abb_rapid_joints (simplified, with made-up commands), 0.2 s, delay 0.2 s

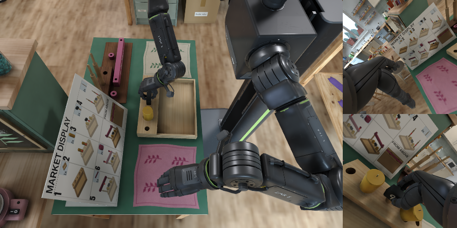R joints 97 -1 -126 108 49 -75 130, 434 51 857, 3 -2 -100, 100 -9 3, 20, tips 12 21 105, 21 53 105, 5 53 105, -9 36 47, -18 35 43. L joints -56 65 83 128 85 -81 13, 344 453 1085, 0 0 -100, -100 0 0, 81, tips 13 10 103, 18 -89 104, 3 -90 105, -11 -90 102, -24 -88 86. Torso joints 729. Base. Camera 397 559 1644, -6 -47 -88, -100 6 4
T_ROB_R: MoveAbsJ [96.7,-1.1,-126.2,108.0,48.9,-75.2,130.0], v10, fine, tool0;
T_ROB_R: g_MoveTo 19.5;
T_ROB_R: Set_thumb [12.1,21.2,104.6];
T_ROB_R: Set_index [20.5,53.2,105.4];
T_ROB_R: Set_middle [5.4,53.5,105.5];
T_ROB_R: Set_ring [-8.9,35.8,47.3];
T_ROB_R: Set_little [-18.4,35.1,43.0];
T_ROB_L: MoveAbsJ [-56.3,65.3,82.7,127.5,84.9,-81.0,13.1], v10, fine, tool0;
T_ROB_L: g_MoveTo 80.6;
T_ROB_L: Set_thumb [12.6,10.4,103.3];
T_ROB_L: Set_index [17.7,-89.1,104.2];
T_ROB_L: Set_middle [3.4,-89.5,105.2];
T_ROB_L: Set_ring [-10.5,-90.1,102.1];
T_ROB_L: Set_little [-23.7,-87.9,85.7];
Set_torso [728.7];
Set_base [0.0,0.0,0.0];

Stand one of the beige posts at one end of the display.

T_ROB_R: MoveAbsJ [100.8,15.6,-125.2,120.6,39.0,-68.5,134.0], v400, fine, tool0;
T_ROB_R: g_MoveTo 48.2;
T_ROB_R: Set_thumb [12.1,8.3,104.6];
T_ROB_R: Set_index [20.4,69.5,105.4];
T_ROB_R: Set_middle [5.4,69.3,105.5];
T_ROB_R: Set_ring [-8.8,34.2,52.5];
T_ROB_R: Set_little [-18.1,32.6,47.5];
T_ROB_L: MoveAbsJ [-56.3,65.4,82.8,127.6,84.8,-81.1,13.3], v10, fine, tool0;
